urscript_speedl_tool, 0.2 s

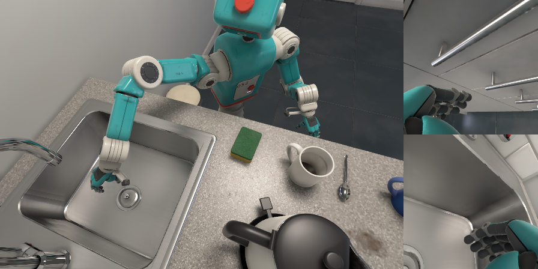R -307 586 175, 0 100 0, -88 -1 -47, 40, tips 10 6 82, 14 56 83, 2 56 83, -8 56 80, -18 58 72. L 346 703 393, 0 100 0, -41 0 91, 63, tips 10 8 81, 14 -69 82, 3 -70 83, -8 -70 80, -19 -69 68. Camera 740, -5 86 50, 100 6 0

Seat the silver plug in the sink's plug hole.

halt
